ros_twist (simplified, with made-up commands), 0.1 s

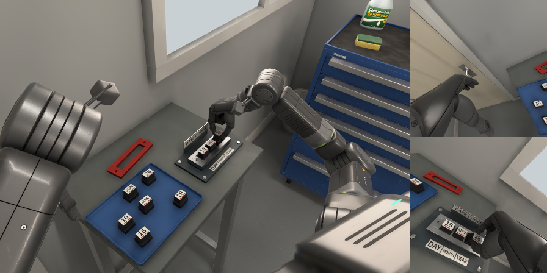R 392 -530 57, 2 9 -100, 97 -26 0, 7, tips 15 31 124, 16 61 126, 7 44 65, -10 42 58, -22 41 52. L 518 -48 268, 0 0 -100, -100 0 0, 96, tips 15 12 123, 21 -106 124, 4 -106 125, -13 -107 122, -28 -104 102. Camera 211 113 662, 24 -69 -68, -92 -38 6

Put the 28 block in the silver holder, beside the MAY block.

right_twist: {linear: {x: 0.000, y: 0.011, z: -0.010}, angular: {x: -0.23, y: 0.01, z: 0.01}}
right_gripper: {position: 0.000}
right_thumb: {thumb_x: 0.000, thumb_y: 0.000, thumb_z: 0.000}
right_index: {index_x: 0.000, index_y: 0.000, index_z: 0.000}
right_middle: {middle_x: 0.000, middle_y: 0.000, middle_z: 0.000}
right_ring: {ring_x: 0.000, ring_y: 0.000, ring_z: 0.000}
right_little: {little_x: 0.000, little_y: 0.000, little_z: 0.000}
left_twist: {linear: {x: 0.000, y: 0.000, z: 0.000}, angular: {x: 0.00, y: 0.00, z: 0.00}}
left_gripper: {position: 0.096}
left_thumb: {thumb_x: 0.000, thumb_y: 0.000, thumb_z: 0.000}
left_index: {index_x: 0.000, index_y: 0.000, index_z: 0.000}
left_middle: {middle_x: 0.000, middle_y: 0.000, middle_z: 0.000}
left_ring: {ring_x: 0.000, ring_y: 0.000, ring_z: 0.000}
left_little: {little_x: 0.000, little_y: 0.000, little_z: 0.000}
